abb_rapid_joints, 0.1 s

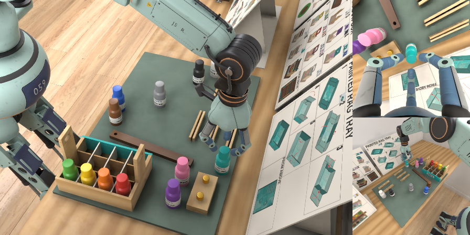R joints 13 56 49 2 67 -44, 643 -152 110, 0 0 -100, 87 50 1, 38, tips 0 -27 146, 23 13 146, -23 13 146. Torso joints 270. Base. Camera 676 -772 821, -17 68 -72, 97 26 2
MoveAbsJ [13.0,56.3,48.8,2.2,66.6,-43.9], vmax, fine, tool0;
g_MoveTo 37.6;
Set_thumb [0.0,-26.7,146.4];
Set_index [23.2,13.4,146.4];
Set_middle [-23.3,13.5,146.0];
Set_torso [269.6];
Set_base [0.0,0.0,0.0];

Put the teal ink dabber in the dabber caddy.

MoveAbsJ [13.0,57.4,49.2,2.2,65.3,-43.9], vmax, fine, tool0;
g_MoveTo 30.3;
Set_thumb [0.0,-23.7,145.4];
Set_index [19.2,11.4,145.4];
Set_middle [-19.3,11.5,145.0];
Set_base [0.1,0.1,0.0];
